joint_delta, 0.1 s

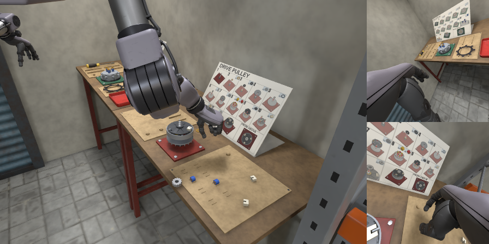R joints -36 20 100 -24 -63 104, 205 -479 111, 5 -1 -100, 18 -98 1, 15, tips 15 25 124, 22 68 125, 5 43 73, -11 40 66, -27 37 59. L joints 21 21 80 23 -65 -4, 592 425 260, 0 0 -100, -100 0 0, 96, tips 15 12 123, 26 -105 124, 5 -106 125, -16 -106 122, -40 -102 103. Torso joints 742. Base. Camera -541 -424 594, 86 5 -50, 6 -100 0

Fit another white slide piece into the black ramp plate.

R543530457588347671501t500500500i500500500m500500501r500500500l500500500 B500500500
